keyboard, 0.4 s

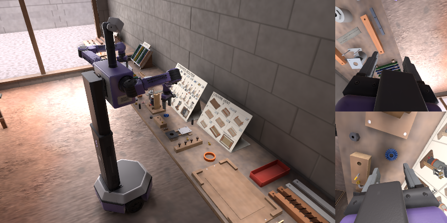R -15 1027 1754, 0 100 -1, 59 0 81, 64. L -434 843 2169, 0 100 1, -100 0 8, 69. Base. Camera 1131, 0 52 85, 100 1 0

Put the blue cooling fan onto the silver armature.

R> a1 f22 w2
